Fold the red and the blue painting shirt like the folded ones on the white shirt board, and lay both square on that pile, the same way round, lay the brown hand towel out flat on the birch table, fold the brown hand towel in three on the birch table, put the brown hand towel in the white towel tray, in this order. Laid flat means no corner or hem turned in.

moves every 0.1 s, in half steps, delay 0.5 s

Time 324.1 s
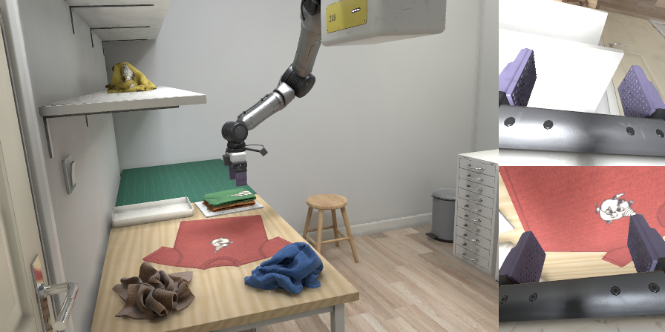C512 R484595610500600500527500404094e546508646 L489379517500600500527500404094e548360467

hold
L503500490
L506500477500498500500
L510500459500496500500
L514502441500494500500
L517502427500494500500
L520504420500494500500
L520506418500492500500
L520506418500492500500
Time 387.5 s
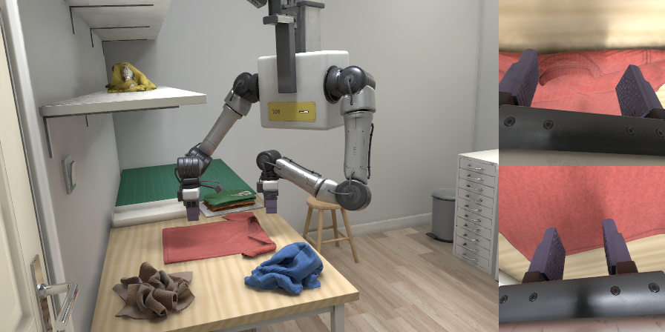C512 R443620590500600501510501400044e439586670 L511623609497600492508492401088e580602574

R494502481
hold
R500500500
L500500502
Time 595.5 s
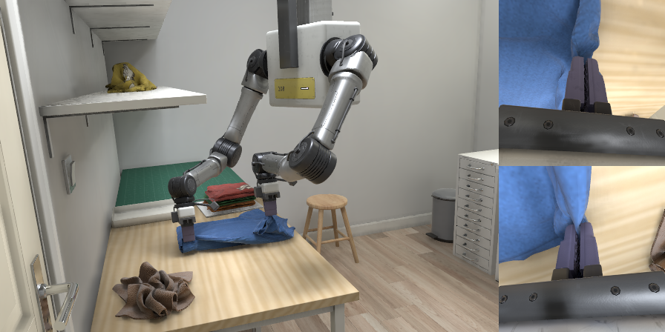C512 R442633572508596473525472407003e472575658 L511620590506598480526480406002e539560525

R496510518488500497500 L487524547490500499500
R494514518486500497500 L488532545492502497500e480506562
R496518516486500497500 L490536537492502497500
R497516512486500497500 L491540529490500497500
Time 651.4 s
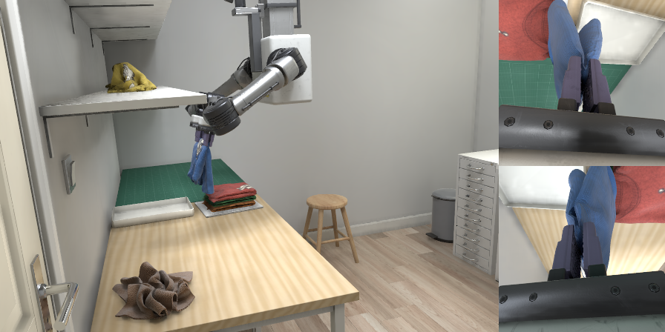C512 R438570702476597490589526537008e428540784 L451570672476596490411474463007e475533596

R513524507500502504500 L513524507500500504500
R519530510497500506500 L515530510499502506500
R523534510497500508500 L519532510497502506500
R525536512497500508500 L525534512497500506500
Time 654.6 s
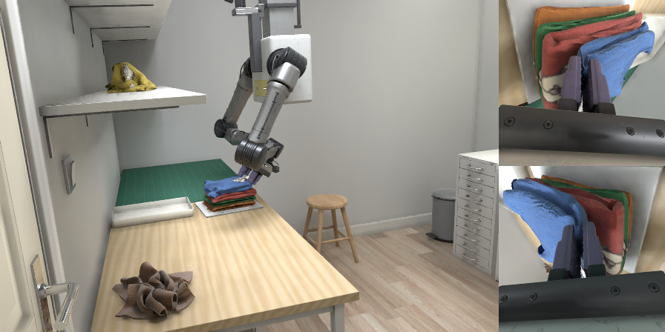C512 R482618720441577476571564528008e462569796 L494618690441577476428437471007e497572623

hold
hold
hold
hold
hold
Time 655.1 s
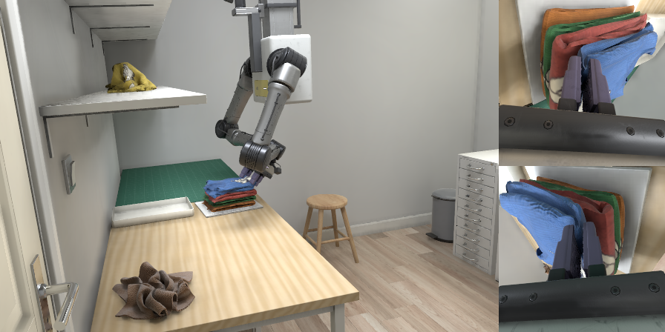C512 R483619721441577476571564528008e463569797 L495619690441577476429436471007e501574623

R500500500500500502505 L500500500500500500505
R502498500 L502498500e508502499
R504494500500500500509 L504494500500500500510e516506498
R504494502 L506494503e518506496
R502494502500500500509 L502494502500500500514e518506498
R502492502 L502492500e518506496
R504492500500500500509 L504492500500500500509e518506498
R504494500 L504494500e516506498
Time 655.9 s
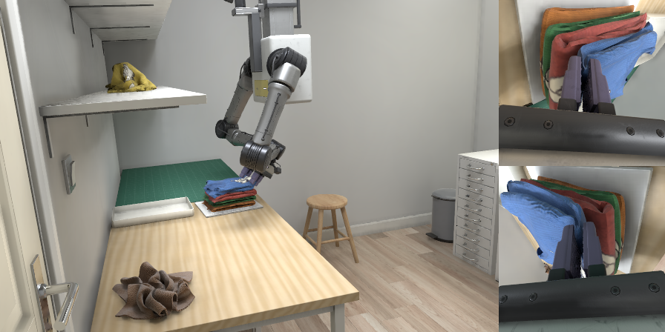C512 R483619721440576476571564528013e464570797 L496619690441577477429436471007e502574623

R504494500 L502494502e516506498
hold
L500498500
hold
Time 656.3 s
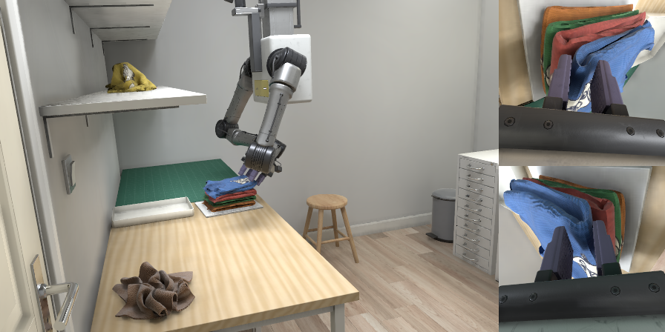C512 R484617721440577476571564528030e464569797 L496617691441577477428436471029e506575622

hold
R508492505502500498500 L510492503e520508502
R517482510502500496503 L519482508500500498503e536512503
R523470510503500494500 L525472510500500496500e538512504
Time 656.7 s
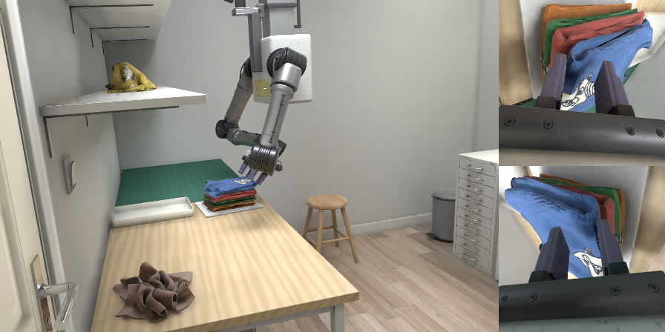C512 R485616721440577476571564528034e464570797 L497616691441577477428436471034e509576622

R517460508503500492504 L517462510503500492505e552514501
R506448503505502486500 L504450502505502486500e565514494
R498440500508504481500 L496440498508504479500e571512495
R488444495510504477500 L487444493508504479500e564510500
R483454492510504479503 L479452492508504479500e559510510
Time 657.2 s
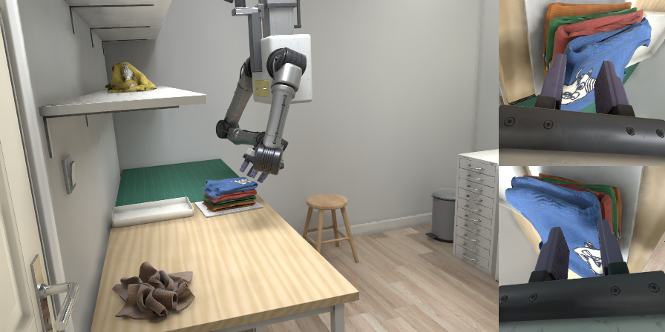C512 R487614722442578477572562529034e464570797 L500613692442578477428437471034e513578622

R475462490508504481500 L469462489508502481500e555510517
R467468485506502482500 L463468484508502485504e553512529
R458472482506502484500 L454472481505502486500e554514543
R450476479506502484500 L446474479506502484500e556514568
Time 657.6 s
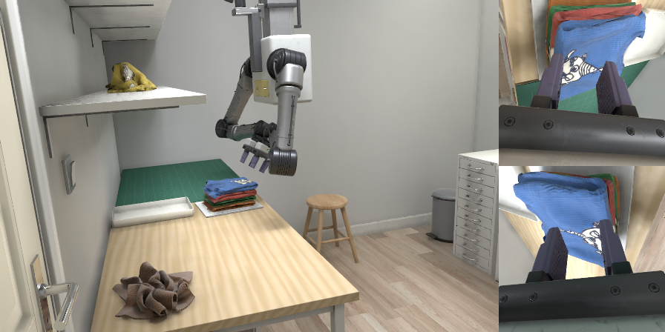C512 R488602723452586482580552531038e463569798 L500602692452586481420449470039e526580621

R446482479506502484500 L442482478505502486500e550512583
R446490479505504486503 L446488479503502488500e539510596
R456494482503502490500 L456494482503502490500e524508587
R467498487501500494500 L467498487503502494500e510504567
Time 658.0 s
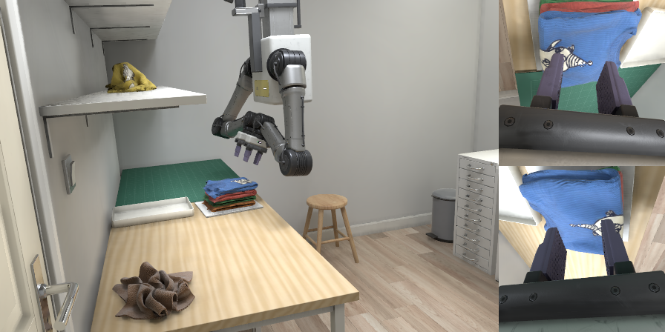C512 R482594720465593488587537531041e459567795 L493594689464593487413462469039e538583625

R483500492 L480500494500500498500e502500536
R494500497 Le499500512
R500500500500500500500
L500500500
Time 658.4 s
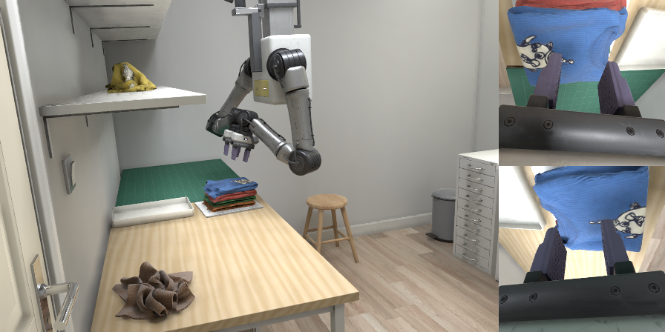C512 R471590715475596492591526531041e451563793 L481590684475596492409473469043e549586642

R500500500
hold
hold
hold
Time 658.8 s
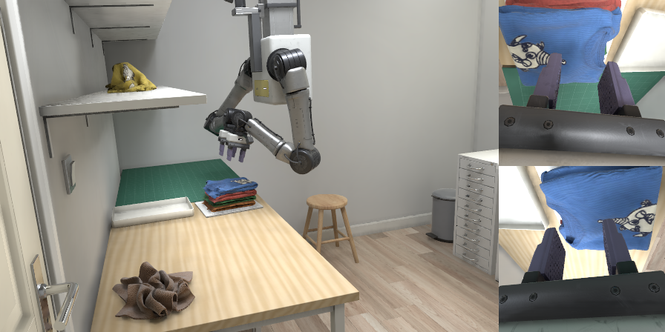C512 R467590714477597492592525531044e449561792 L478590683477597492408476469043e550586651

R496500500500506498500 L498500496502496500500
R490500497498512498500 L497500490502490500503
R484502494496518498500 L494500483504484498500
R478502494496524498500 L490502479504480498500
R473502493496528496500 L488504477506476499500
R469504491494530495503 L487504473506474501500
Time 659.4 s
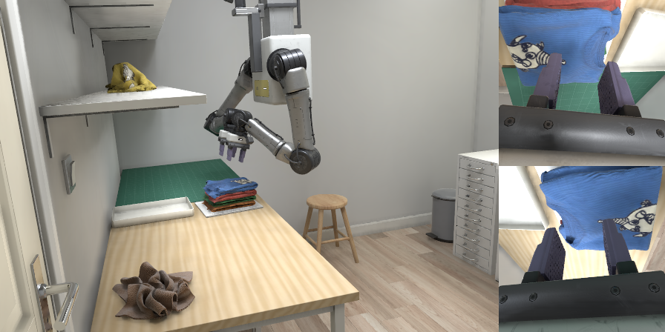C512 R467590714477597492592524530044e449561792 L478590683477597492408475469043e550586651

R469504489494530495500 L485504470506474501500
R469504489494530495500e500502496 L483504470506474499500
R469506489494530497500e500502496 L479504472506472499500
R467506491496532498500 L479504472506472501503
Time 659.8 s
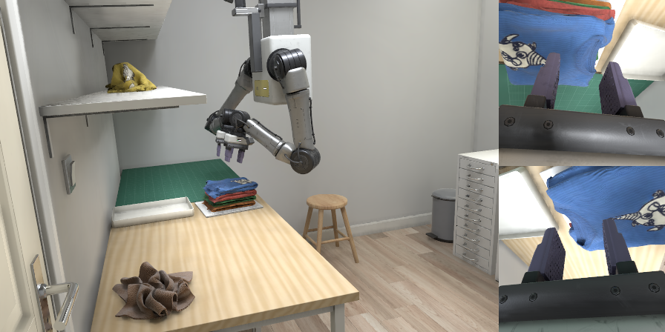C512 R463590713478597494596523515044e450562792 L476590679478597492413477456046e550586653

R469506489496532496500 L479506472506474501500
R469506487494530495500 L479506470506474499500
R467506489494530495503 L475506471506474499500
R465506491494530495500 L474506473506474499504
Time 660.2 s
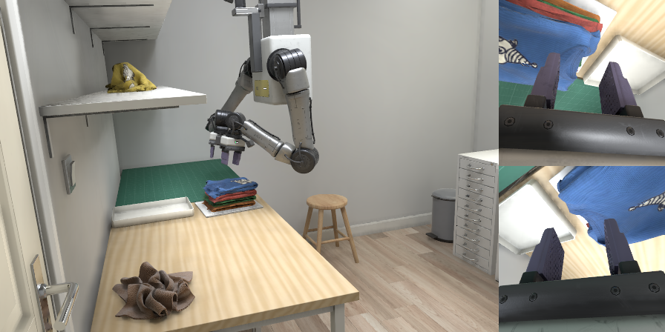C512 R456591711480598495598519492047e451563792 L473591673480598493423480439046e550586655

R465506489494530497500 L475506471506472499500
R465506487496532496505 L475506471506472499500
R465508485496532496500 L473508471504470498500
R465510485496530496500 L471508469504468496503
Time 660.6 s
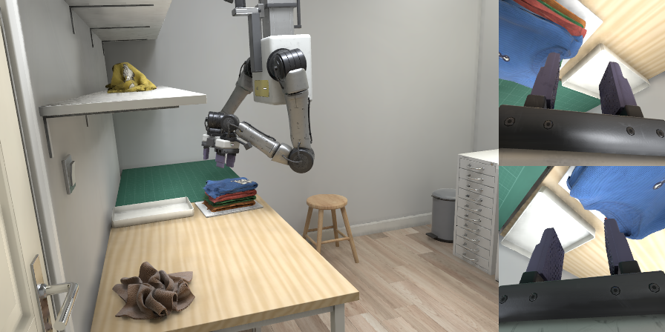C512 R449593708482598496593516468047e452565790 L468593666482598494438484423049e547586658

R465510487499530494500 L469508469504470496500
R463510486499530494503 L467510471504470496500
R464510482498530496500 L465510470504468496500
R462512482498532496500 L463512470504468496503
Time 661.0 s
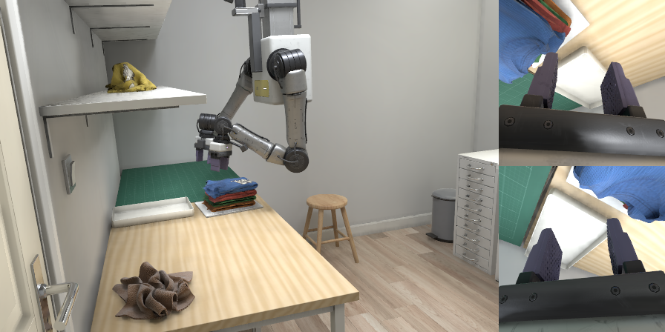C512 R441594706485599497583511446052e453566787 L462594660485599495456489411050e542586662

R462512482499532494500 L461512468504470496500
R462512482499530494503 L459512470504470496500
R462512480498530496500 L459512470502468496500e453492491
R462514480498530496500 L459512470502470496503e456494480
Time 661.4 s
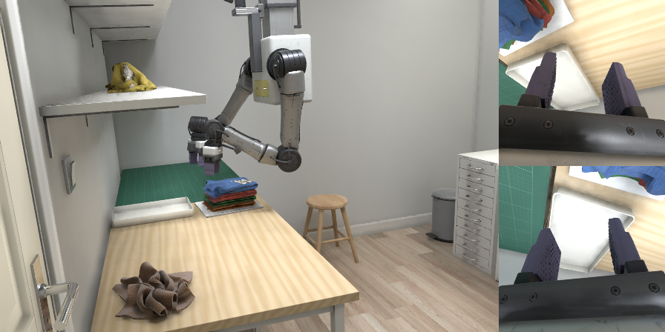C512 R433597702488599498569507428055e454568782 L455596653489599496478493403053e534586665

R464514480498528496500 L459512470504472496500e458492480
R468510483498526496500 L462512474504474496500e462492480
R473508487498520496500 L472510481502480498500e471494485
R481508490498514498500 L481506486502486498500
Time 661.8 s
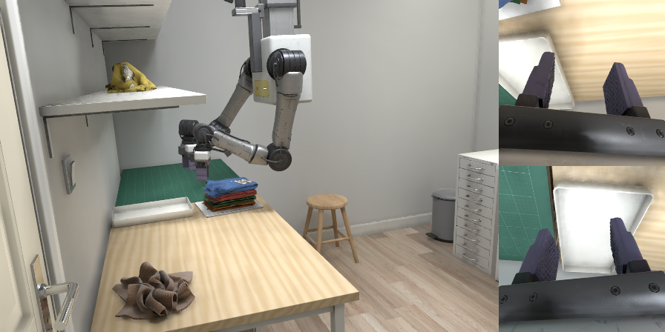C512 R425599698493600499550503413058e453569776 L446599647493600497501497400056e524584667

L490502495
L496502500
R500500502500500500500
R500500500 L500500500
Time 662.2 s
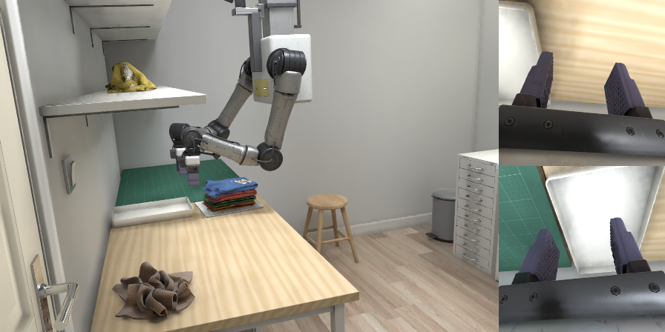C512 R417602694496600500531501405058e453569768 L437602641496600499522499402059e514582662

hold
Le503502486
Le507504475
hold
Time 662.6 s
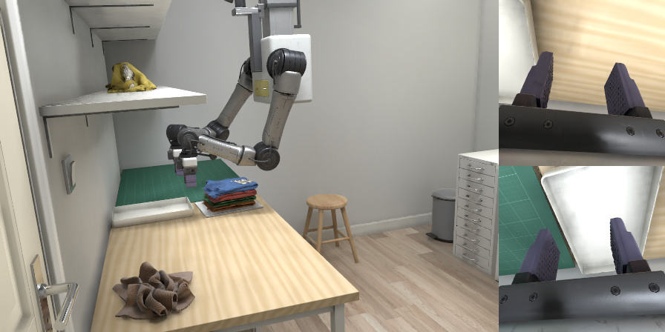C512 R415603693497600499526500404058e453569766 L435603640497600499526500404059e511582662

hold
hold
hold
hold
B500502500
